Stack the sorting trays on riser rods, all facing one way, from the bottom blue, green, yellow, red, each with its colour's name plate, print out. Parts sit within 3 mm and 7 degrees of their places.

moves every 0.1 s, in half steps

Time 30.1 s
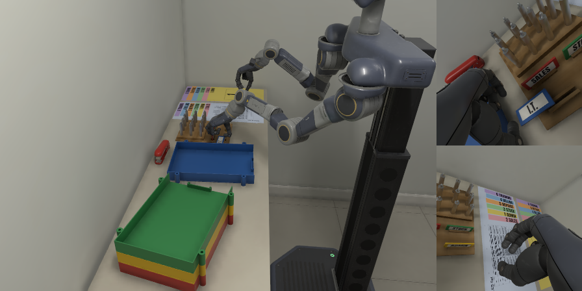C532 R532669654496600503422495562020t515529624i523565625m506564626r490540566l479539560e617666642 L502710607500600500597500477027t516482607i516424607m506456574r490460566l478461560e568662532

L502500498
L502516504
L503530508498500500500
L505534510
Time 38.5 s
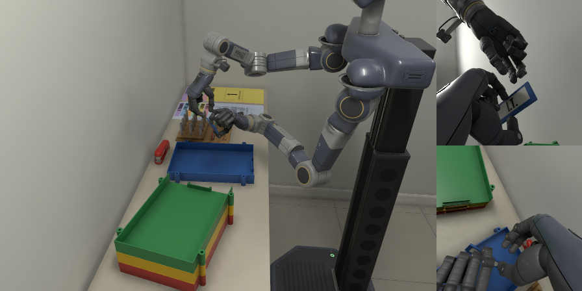C532 R489647543527596512412529462020t515529624i523565625m506564626r490540566l479539560e539624605 L494661536421532448530595514016t517476606i517433608m506456568r490459560l478459555e580684498

hold
hold
R504512498502494496500
R508526497503492494500
R510530499502494496500
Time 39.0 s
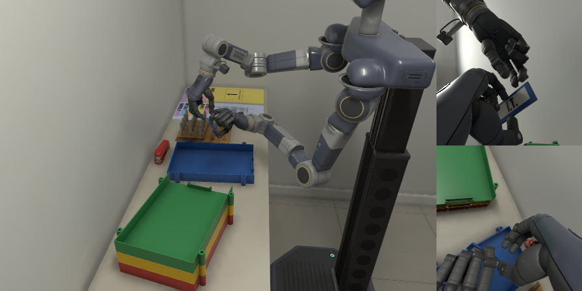C532 R490650543529595514414532459020t515529624i523565625m506564626r490540566l479539560e539625604 L494661537421532448530595514016t517476606i517433608m506456568r490459560l478459555e580684498

R510528503t500503500i500497500m500495499
R511526505t500504500i500496500m500494499
R510522503t500504500i500496500
R506512501t500504500i500496500m500496500
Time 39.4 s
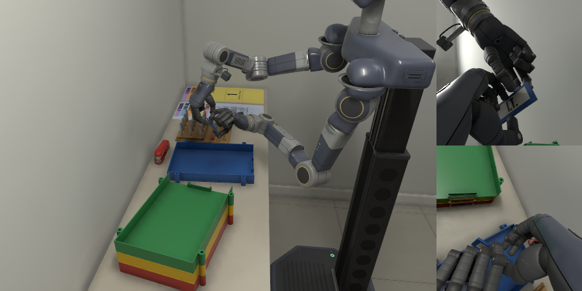C532 R492656544529595514415532458012t515533624i523561625m506559625r490540566l479539560e540630606 L494661537421532448530595514016t517476606i517433608m506456568r490459560l478459555e580684498

Rt500504500i500496500m500496500
Ri500495500m500496500
Rt500504500i500495500m500496500
Rt500504500i500495500m500496500
